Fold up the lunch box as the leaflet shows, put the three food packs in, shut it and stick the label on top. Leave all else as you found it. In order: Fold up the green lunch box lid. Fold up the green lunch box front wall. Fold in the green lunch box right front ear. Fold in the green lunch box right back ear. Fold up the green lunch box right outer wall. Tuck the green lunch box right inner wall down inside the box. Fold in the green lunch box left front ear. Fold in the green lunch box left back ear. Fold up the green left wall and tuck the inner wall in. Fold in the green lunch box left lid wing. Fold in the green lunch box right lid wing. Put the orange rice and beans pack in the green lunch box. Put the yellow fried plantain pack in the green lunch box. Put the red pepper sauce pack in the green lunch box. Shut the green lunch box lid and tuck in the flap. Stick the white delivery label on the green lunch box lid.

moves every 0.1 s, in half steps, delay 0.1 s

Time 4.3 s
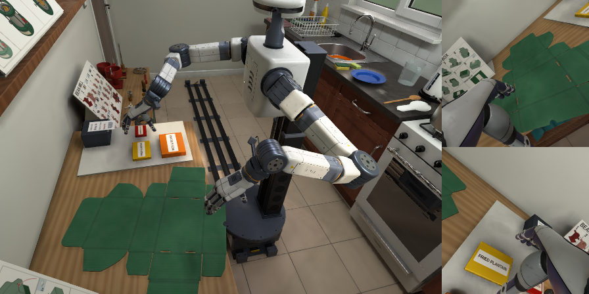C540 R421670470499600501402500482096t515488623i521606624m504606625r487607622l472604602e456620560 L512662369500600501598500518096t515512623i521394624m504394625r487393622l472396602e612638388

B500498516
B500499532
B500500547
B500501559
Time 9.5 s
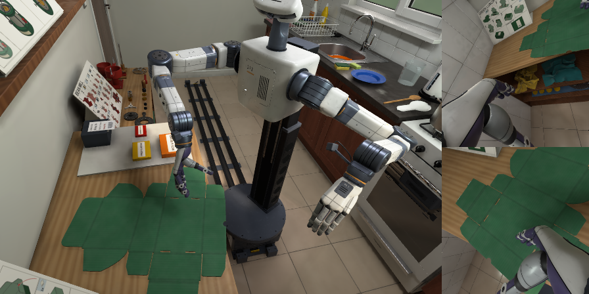C540 R490668396574550456437574477096t515488623i521606624m504606625r487607622l472604602e443606499 L584661360500600500577500564096t515512623i521394624m504394625r487393622l472396602e664637424

R532458479511572409500e500470503
R523456477517576407500e500474503
R515458479522576404500e501474501
R508462483527578400500e501476501
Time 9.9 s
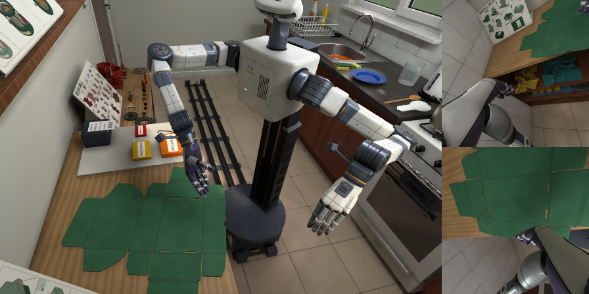C540 R495660391565514425482598502096t515488623i521606624m504606625r487607622l472604602e443601499 L584661360500600500577500564096t515512623i521394624m504394625r487393622l472396602e664638424

R501470487531578401500e501480501
R494478492532578399500e503478500
R489488497535578399500
R482498501536580398500
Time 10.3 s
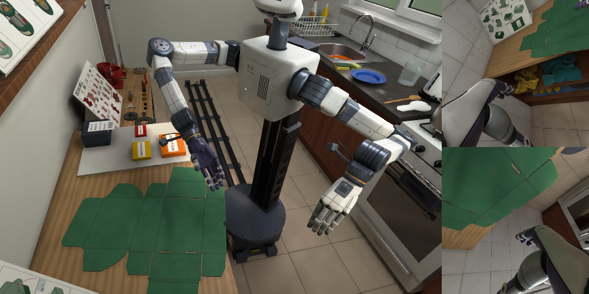C540 R494653387518501402555583511096t515488623i521606624m504606625r487607622l472604602e444596499 L584661360500600500577500564096t515512623i521394624m504394625r487393622l472396602e664638424

R479506507536580398500e503486500
R475514514535580402500e504484499
R473522521535580405500e503478503
R469528528534584407500e503478503
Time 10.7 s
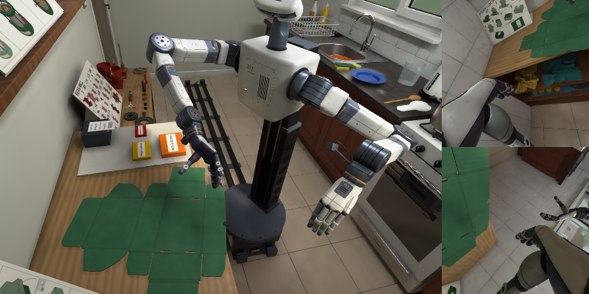C540 R487655389468536412594519473096t515488623i521606624m504606625r487607622l472604602e445591499 L584661360500600500577500564096t515512623i521394624m504394625r487393622l472396602e664638424

R468532533531584412500e504478501
R468536538527586416500e504478501
R468538544524586422500e504478501
R466538548521586431500e504480501
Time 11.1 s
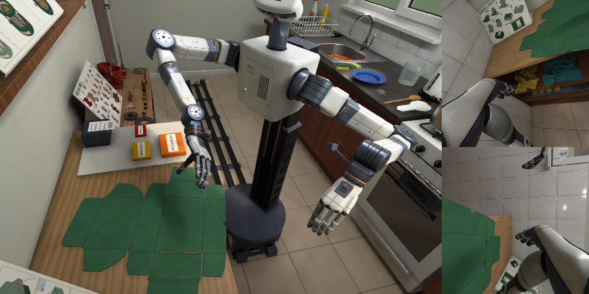C540 R481663396459571443568481429096t515488623i521606624m504606625r487607622l472604602e445588499 L584661360500600500577500564096t515512623i521394624m504394625r487393622l472396602e664638424

R466536554520586438500e506480500
R468536558517584443500e506482500
R469534559514582452500e506484497
R470530561513578459500e506480500
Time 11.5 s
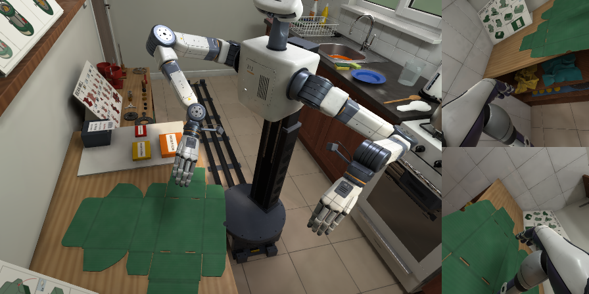C540 R474671408473593475504475403096t515488623i521606624m504606625r487607622l472604602e446585500 L584661360500600500577500564096t515512623i521394624m504394625r487393622l472396602e664638424

R473526561510574467500e506480500
R475524562510570473500e507484499
R478520559507564479500e506486497
R480516557507560482500e506486497
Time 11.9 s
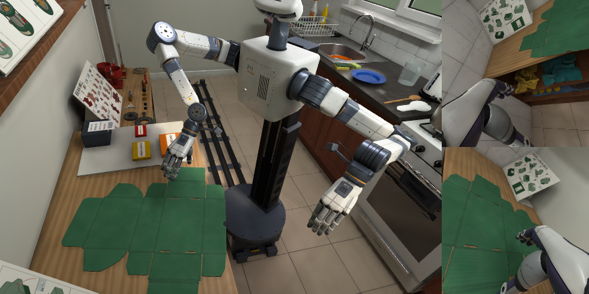C540 R468677423491599493444489418096t515488623i521606624m504606625r487607622l472604602e447581500 L584661360500600500577500564096t515512623i521394624m504394625r487393622l472396602e664638424

R482512552507552487500e506488497
R485510547506546491500e504490499
R487508541504538493500e504494499
R492506534504532496500e504494499
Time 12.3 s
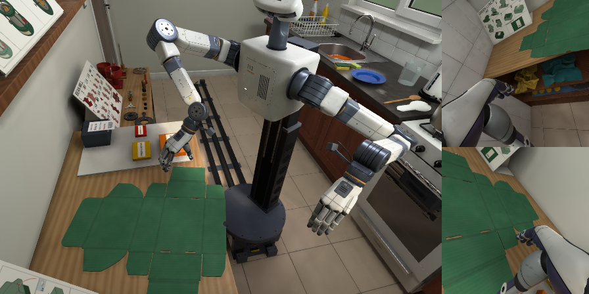C540 R465680433498600498420497441096t515488623i521606624m504606625r487607622l472604602e448580500 L584661360500600500577500564096t515512623i521394624m504394625r487393622l472396602e664638424

R492504525503524497500e504494499
R496502518501516499500
R497500511501510499500
hold
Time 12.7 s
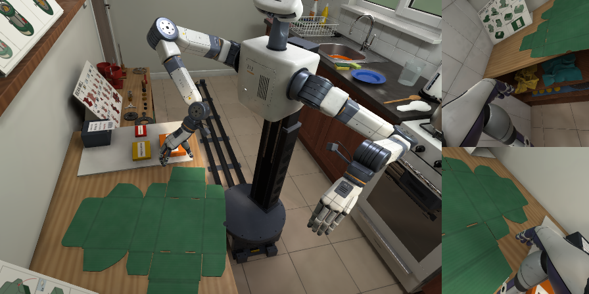C540 R464681439500600499410500457096t515488623i521606624m504606625r487607622l472604602e448578500 L584661360500600500577500564096t515512623i521394624m504394625r487393622l472396602e664638424

hold
hold
hold
L500502497
L501504493500498503500e496510501
